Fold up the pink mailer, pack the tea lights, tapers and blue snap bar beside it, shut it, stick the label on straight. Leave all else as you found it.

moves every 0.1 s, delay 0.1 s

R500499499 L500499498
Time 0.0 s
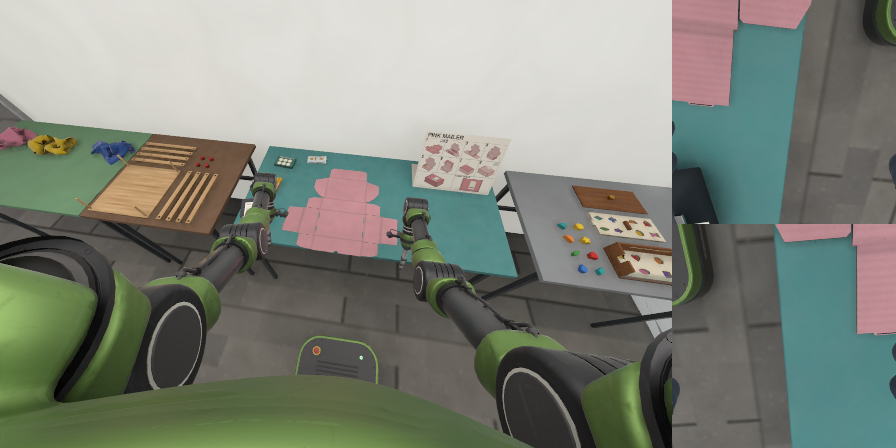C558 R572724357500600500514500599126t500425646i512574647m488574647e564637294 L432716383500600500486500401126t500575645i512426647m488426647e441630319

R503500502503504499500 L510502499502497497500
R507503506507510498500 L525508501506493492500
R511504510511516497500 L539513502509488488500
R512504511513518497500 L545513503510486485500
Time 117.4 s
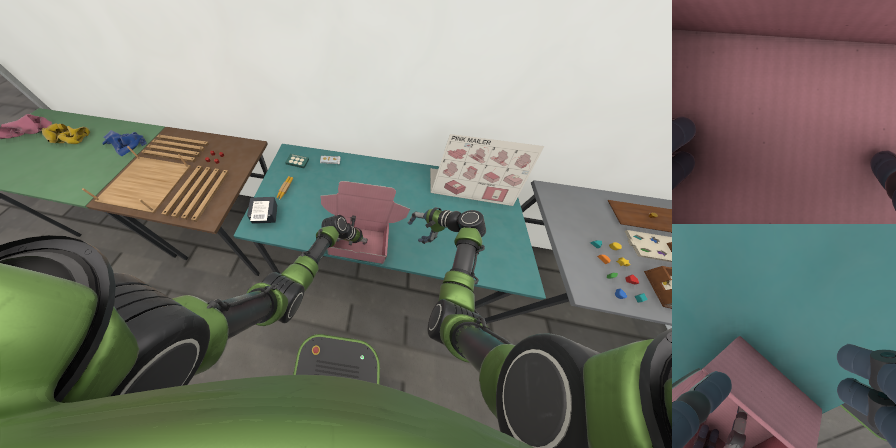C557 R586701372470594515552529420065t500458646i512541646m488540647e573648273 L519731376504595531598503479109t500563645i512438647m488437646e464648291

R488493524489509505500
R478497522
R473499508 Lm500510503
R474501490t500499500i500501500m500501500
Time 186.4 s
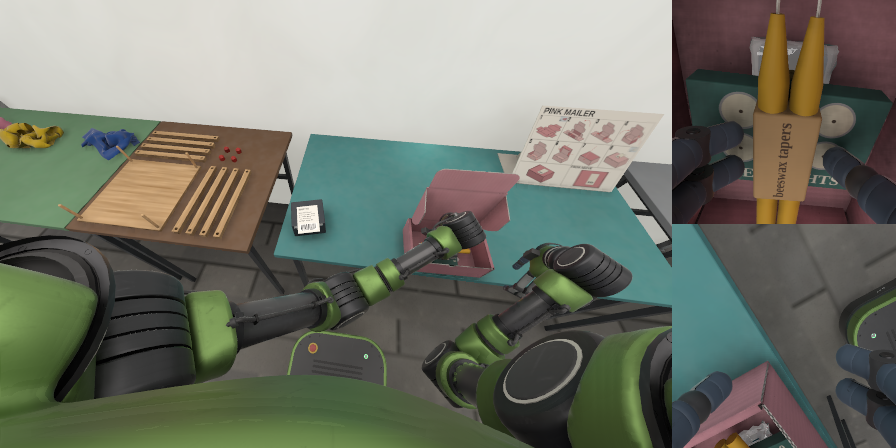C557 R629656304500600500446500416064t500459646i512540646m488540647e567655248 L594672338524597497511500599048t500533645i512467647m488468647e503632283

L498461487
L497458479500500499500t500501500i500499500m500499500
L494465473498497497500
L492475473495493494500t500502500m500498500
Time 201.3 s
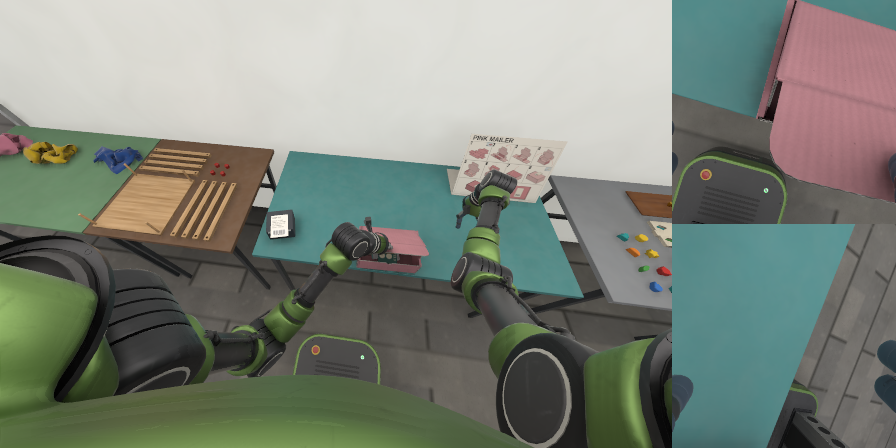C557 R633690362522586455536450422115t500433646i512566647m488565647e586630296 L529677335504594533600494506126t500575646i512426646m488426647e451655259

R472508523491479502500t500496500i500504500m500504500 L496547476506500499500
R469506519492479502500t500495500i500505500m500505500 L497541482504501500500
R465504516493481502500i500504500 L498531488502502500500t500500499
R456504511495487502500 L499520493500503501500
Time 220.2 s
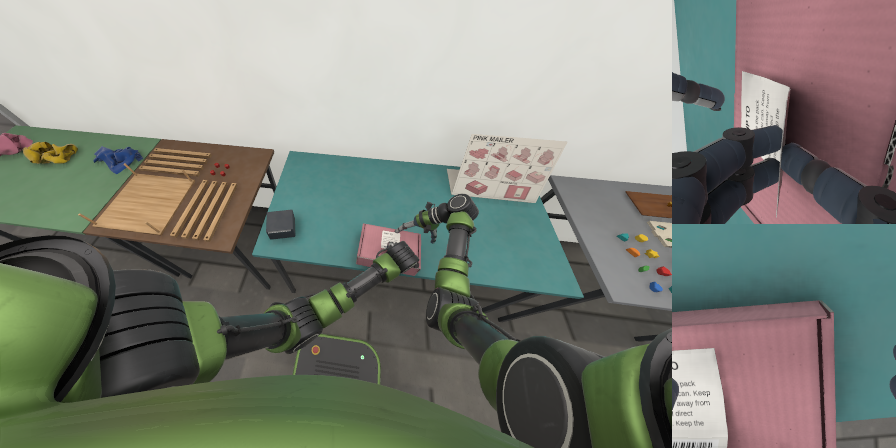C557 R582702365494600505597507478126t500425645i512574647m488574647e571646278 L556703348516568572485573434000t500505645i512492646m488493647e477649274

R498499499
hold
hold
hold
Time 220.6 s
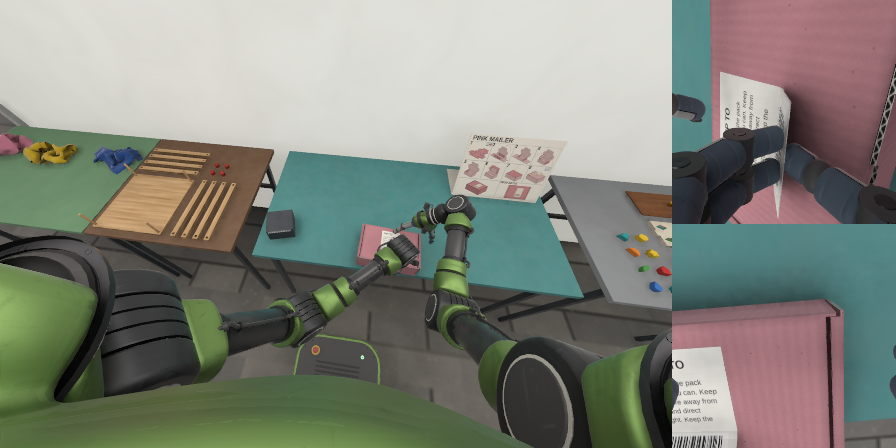C557 R581702365494600505597507478126t500425645i512574647m488574647e571646278 L556705348514574566484567428000t500506645i512492646m488493647e478648276

hold
hold
R498499500
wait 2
R493508497
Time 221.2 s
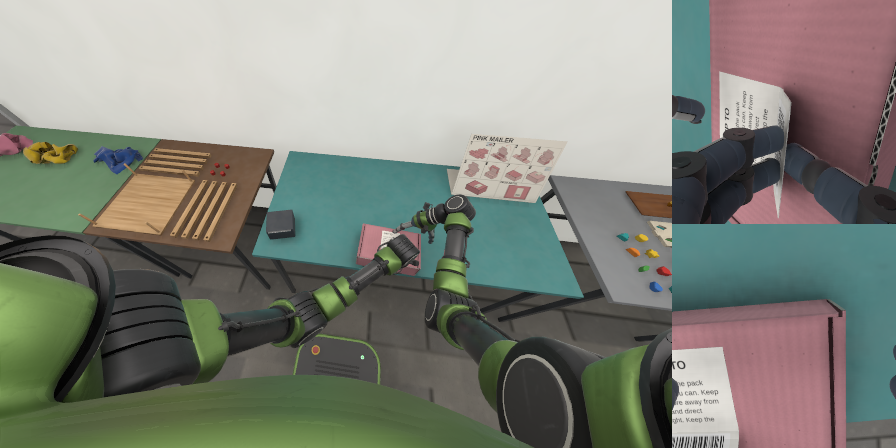C557 R581702365493600505597507478126t500425645i512574647m488574647e571646278 L556705348514574566484567428000t500506645i512492646m488493647e478648276

R489516495
R489521495
R493518497
R497512499
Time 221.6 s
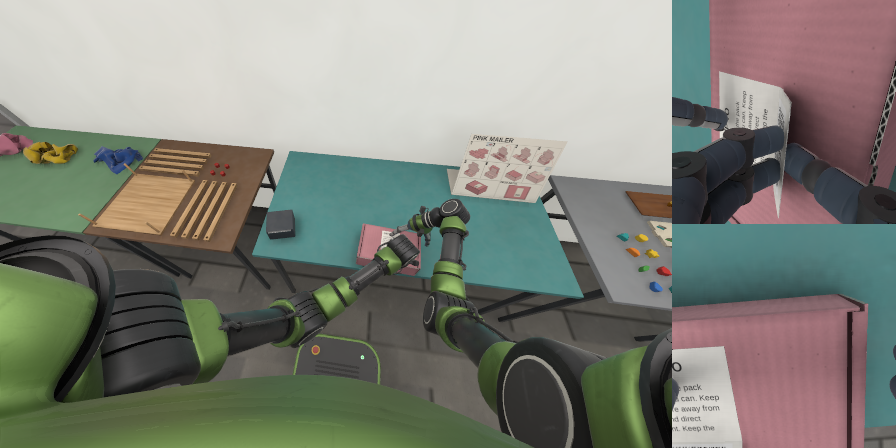C557 R578707364493600505597507478126t500425645i512574647m488574647e570647276 L556705348514574566484567428000t500506645i512492646m488493647e478648276

R499506499 L499500500
R499499497
R498494494t500501501 Lt500494497i500506497m500507497
R496491486 Lt500498499i500502499m500502499
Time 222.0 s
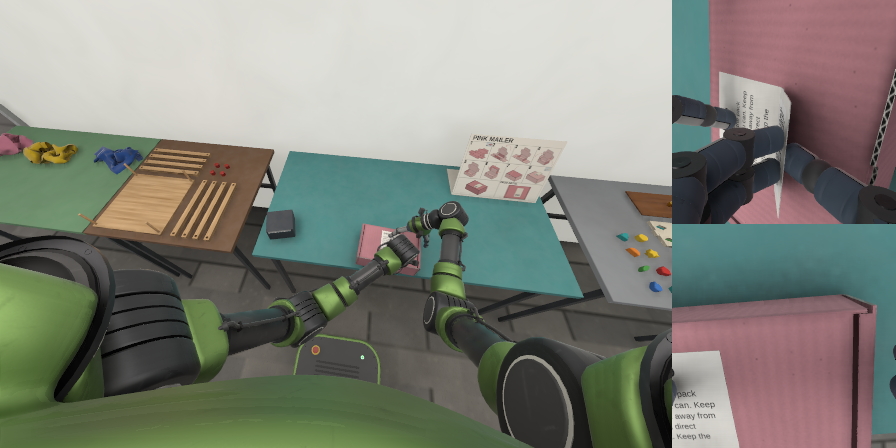C557 R578709364493600505597508478126t500424645i512574647m488574647e570647277 L556705348514574565484567428000t500506645i512493646m488493647e479648276

R494491479 Lt500501500i500499500m500499500
R495498479 L499499500t500502500i500498500m500498500
R496505484 L499498500t500504500i500496500m500496500
R498511492 L499497501t500505500i500495500m500495500
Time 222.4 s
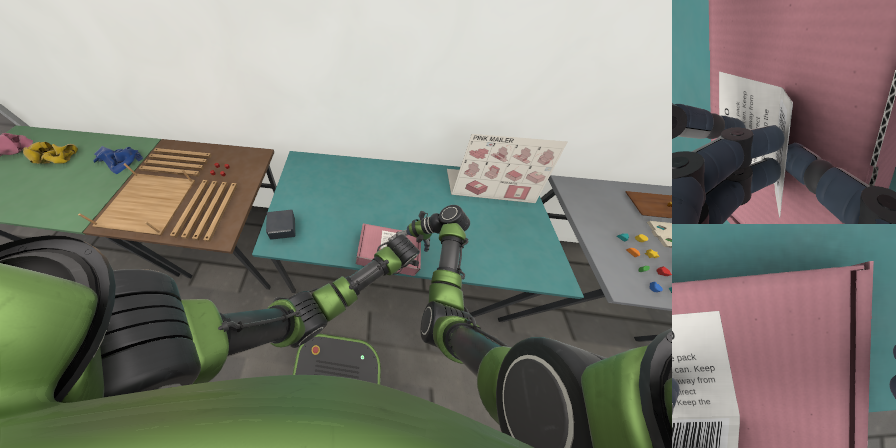C557 R577707358493600505597507478126t500425646i512574647m488574647e568649271 L556705348514574565484567428000t500507645i512491646m488491647e479648276

R498512496 Lt500511500i500492501m500492500
R499509499 L499497500t500511500i500495501m500494500
R499507499500500499500 Lt500510500
L499497497t500506499i500499500
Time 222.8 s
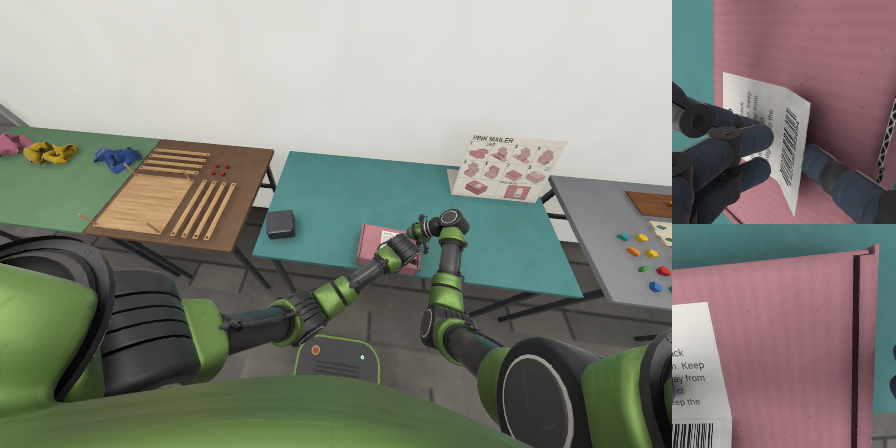C557 R577710357492600506597509479126t500423645i512574647m488574647e567650269 L556705349514574566484567428017t500518646i512485646m488484647e479647277

Rt500503501 Li500499500
L498498494
Rt500505502 L498498493t500501500
R498504499 L498498493t500499500
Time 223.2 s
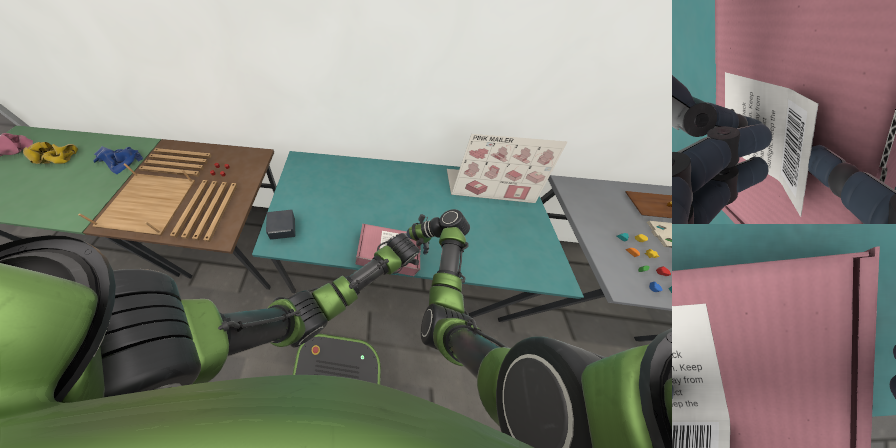C557 R577710357491599506597510479126t500422644i512574647m488574647e568650269 L555704349514574566484567428021t500522645i512484646m488483647e479647277

Rt500506503 L499497493
L499497493t500498500
Rt500507503 L499497493t500498500
Rt500507503 L498498492
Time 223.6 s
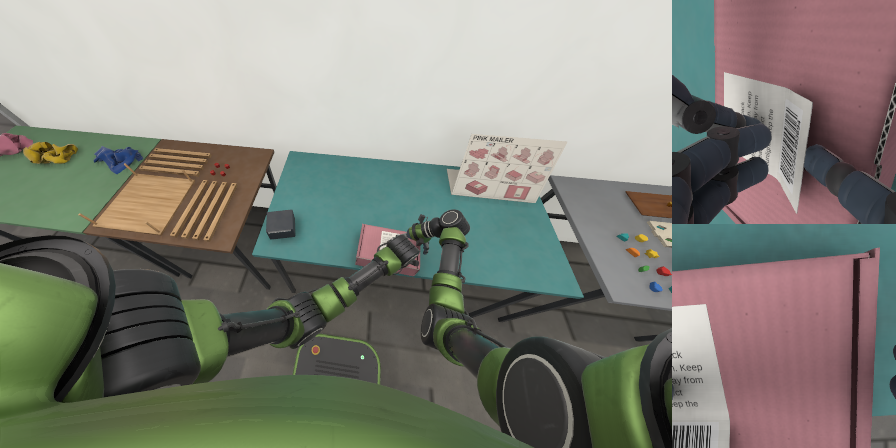C557 R576710357491599506597510480126t500422644i512574647m488574647e568650269 L555704348514574566484567428019t500520646i512484646m488483647e478648276

Rt500508503 L498498492t500498500
L498498492
L498497494
Rt500508504 L499498497
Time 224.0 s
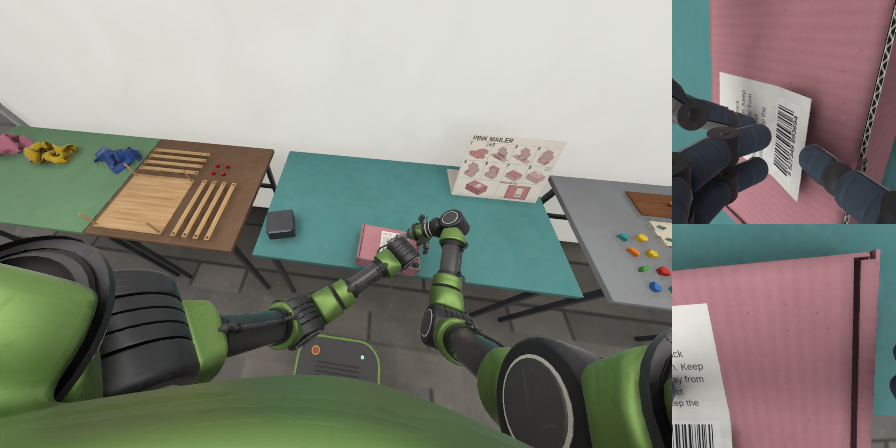C557 R576710357491599506597510479126t500423645i512574647m488574647e568650270 L555704346515574566484567428017t500518646i512484646m488483647e477648275

Rt500508504 L499499498
Rt500509504
hold
L499500499
Rt500510504
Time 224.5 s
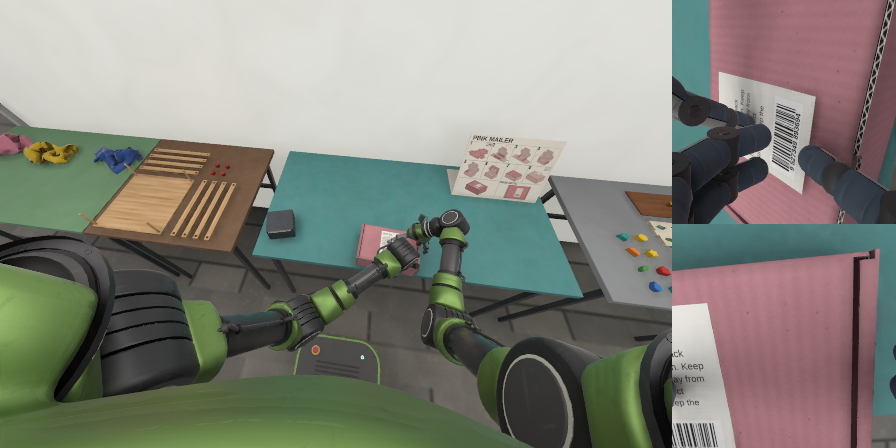C557 R576710357491599506597510479126t500424645i512574647m488574647e568650270 L555704345514574565484567428017t500518646i512484646m488483647e477649275

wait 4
Rt500510504
L499499501
Rt500511504
hold
Rt500511503 L499500500
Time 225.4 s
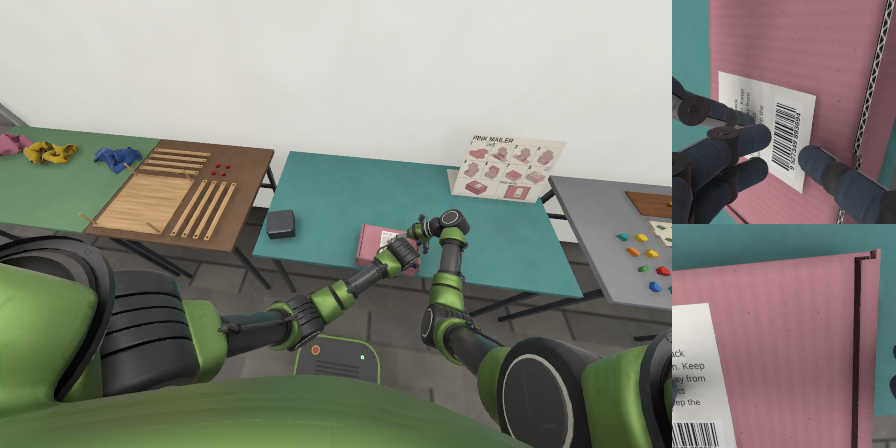C557 R576710357491599506597510479126t500424645i512574647m488574647e568650270 L555703345514574565484567428017t500518646i512484646m488483647e477649275

hold
hold
R500503499t500511504 L497495489501500500500t500502500i500498500m500498500
R500501499 L495489478502500500500t500504500i500496500m500496500
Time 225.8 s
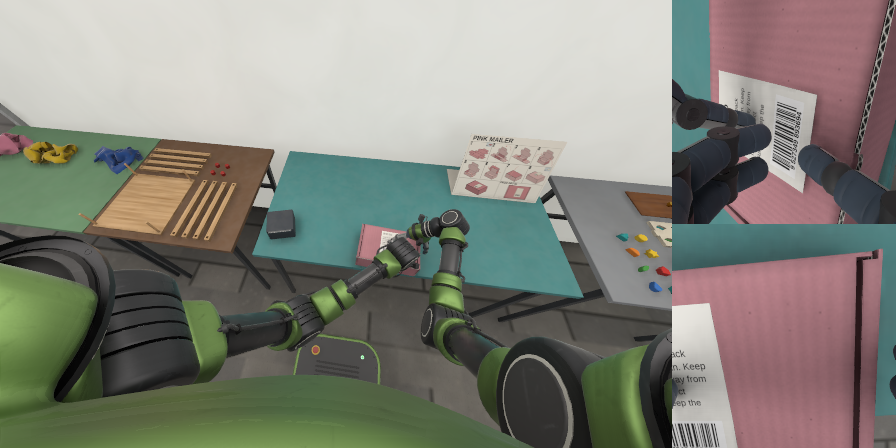C557 R576710357491599506597510479126t500425645i512574647m488574647e568650270 L555704345514574565484567428017t500518646i512484646m488483647e477649275

R500494498 L492483466504500499500t500512500i500488500m500488500
R500488496 L490479463505500499500t500503500i500496500m500497500
R498485489 L484479468505500499500t500509500i500491500m500491500
R495486481t500504502 L480481477504500499500t500503500i500497500m500497500
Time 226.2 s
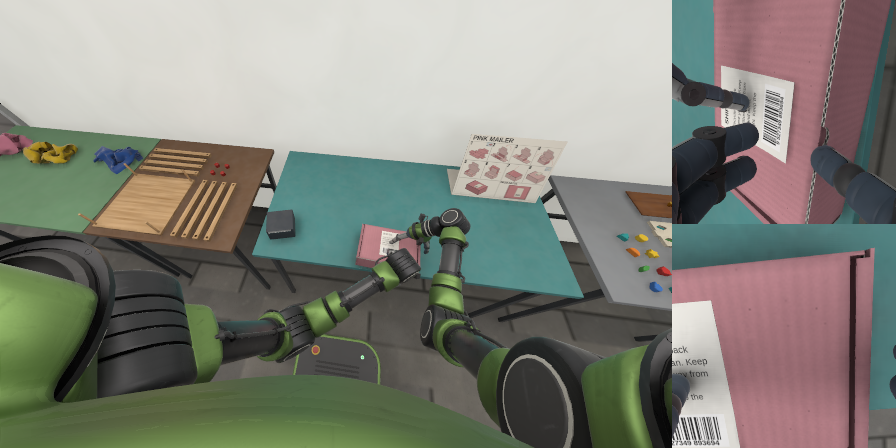C557 R576708356493600505597508479124t500433648i512574647m488574647e567650269 L552698334515571569485570430032t500525646i512476647m488476647e471651268

R493493474t500494498 L475484488t500511500i500489500m500489500
R492501471t500491497 L471486495t500503500i500497500m500497500
R494508477t500491497 L469487500t500509500i500490500m500490500
R496512485 L470488501t500503500i500497500m500497500
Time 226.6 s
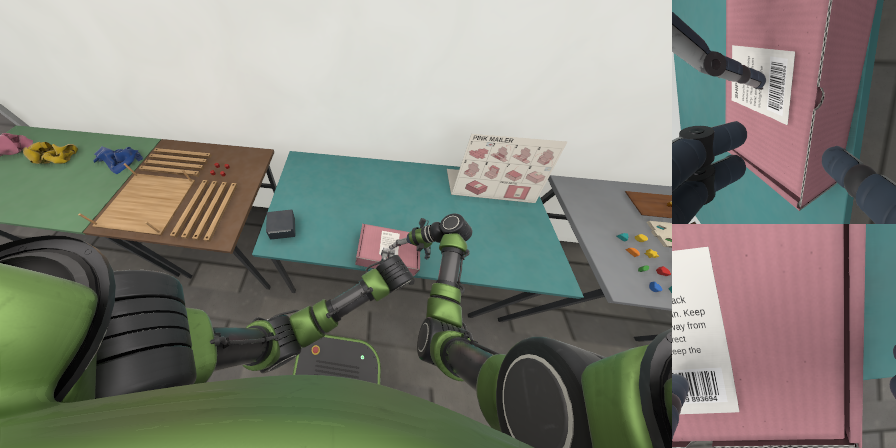C557 R575706348494600505597507478126t500429647i512574647m488574647e565653262 L544692330516569570485572432046t500532646i512469647m488469647e463654264

R498512493 L473488501t500511500i500489500m500489500
R499511497 L477490500t500516500i500483500m500484500
L484493500t500524500i500476500m500476500
Lt500526500i500473500m500474500
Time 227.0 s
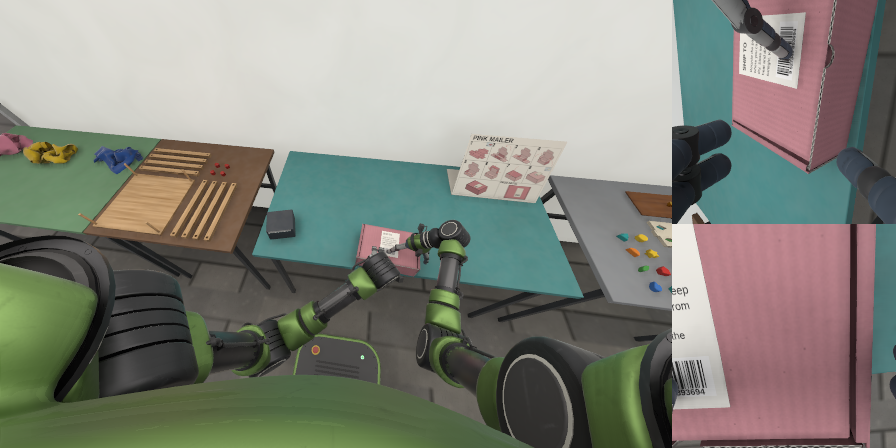C557 R574709346493600505597508478126t500424645i512574647m488574647e564653258 L535689331516569570485572432072t500545646i512456647m488456647e457655261

L496499500t500526499i500479500m500474499
Rt500502500 Li500486500m500482499
Li500490499
hold
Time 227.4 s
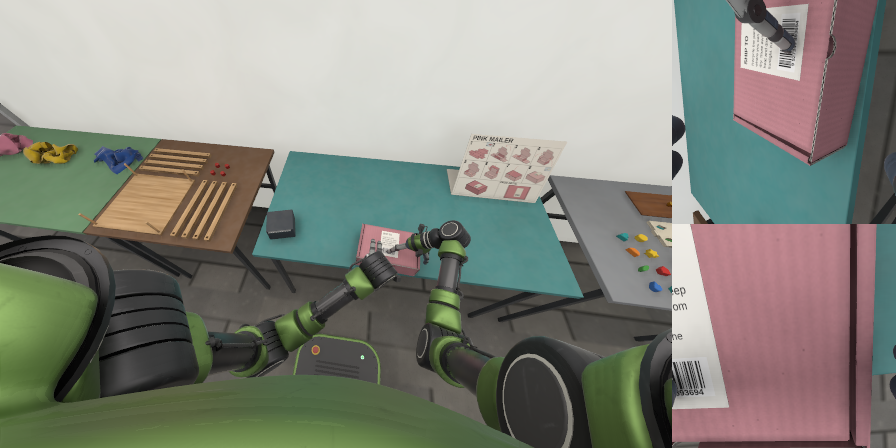C557 R574710346493600506597508478126t500424645i512574647m488574647e564653259 L534688331516569570485572432126t500574645i512431647m488427647e455655260

hold
Rt500503502
hold
R500499499 L498499502500499500500
R503490500 L490495515501495499500
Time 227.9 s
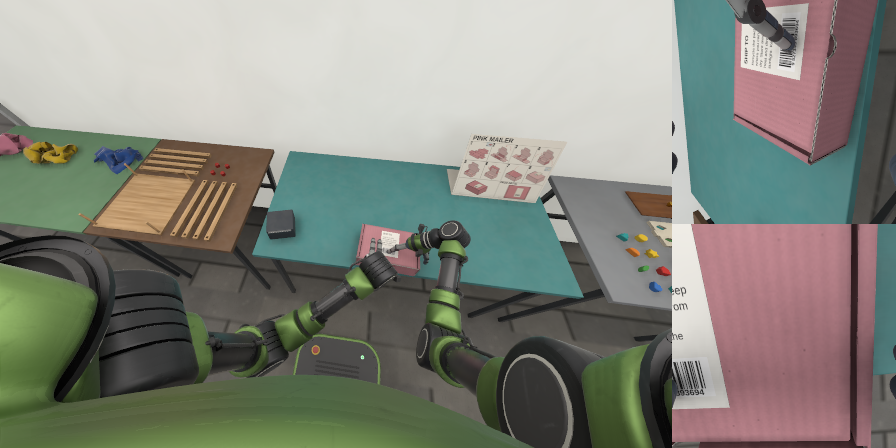C557 R574710346493600506597508478126t500424645i512574647m488574647e564653259 L534688331516569570485572432126t500575645i512426646m488426647e455655260

R508479501500502498500t500503501 L480490530502491498500
R521472503502505498500t500503501 L472486542502488497500
R535472504503508498500t500500499 L470485545502487497500
R546475505504510497500t500498499 L471485544503487497500
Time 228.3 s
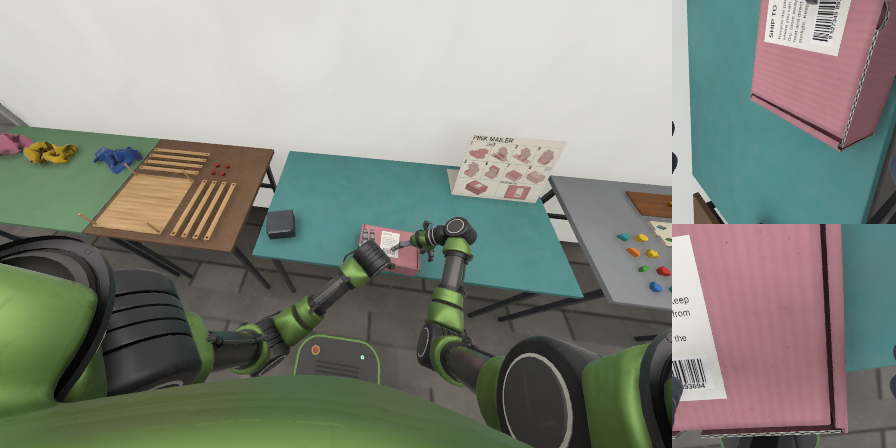C557 R578703346494600507597507475126t500427646i512574647m488574647e564653259 L527685341510568573494573432126t500575645i512426646m488426647e456655261

R551477507504510497500 L473486540503487498500
R553479508504511497500 L480490529502490498500
R552479507504511497500 L487493518501494499500
R547481506504510497500
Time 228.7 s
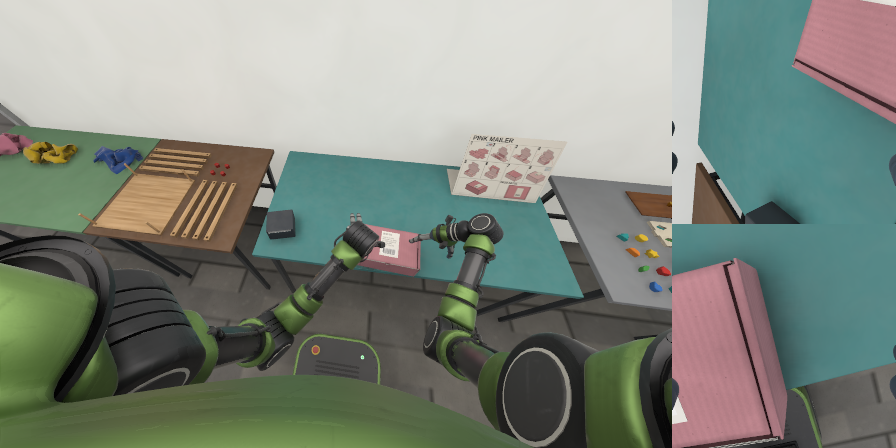C557 R596696349498599512593506464126t500425645i512574647m488574647e569652261 L519681354502566575505575434126t500575645i512426646m488426647e458654265

R539484504504508498500 L497498502
R524489503
R511495501501503499500
hold
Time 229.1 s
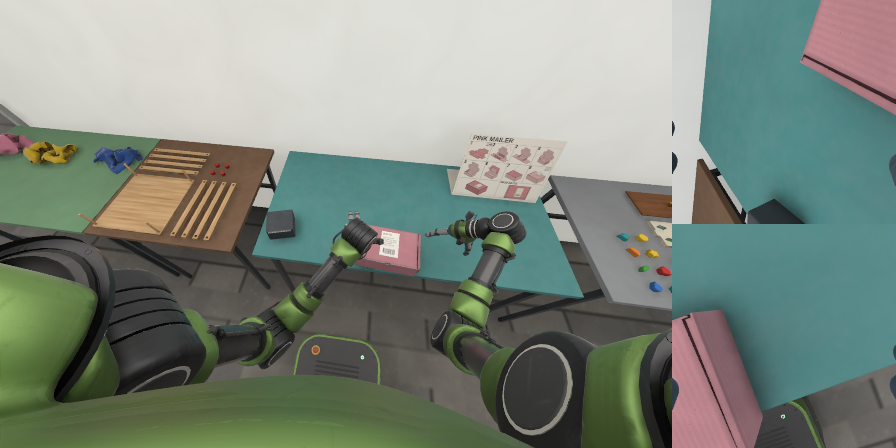C557 R608691351501599516590506456126t500425645i512574647m488574647e574650264 L518680356501566575506575434126t500575645i512426646m488426647e458654266

hold
hold
hold
hold
L499500498
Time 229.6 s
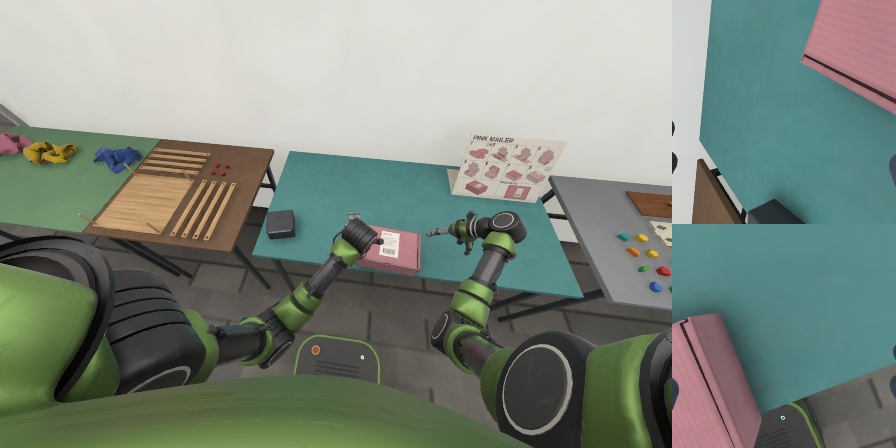C557 R609691351502599516589505455126t500425645i512574647m488574647e574650264 L518680356501566575506575434126t500575645i512426646m488426647e458654266

hold
hold
hold
hold
L499499499
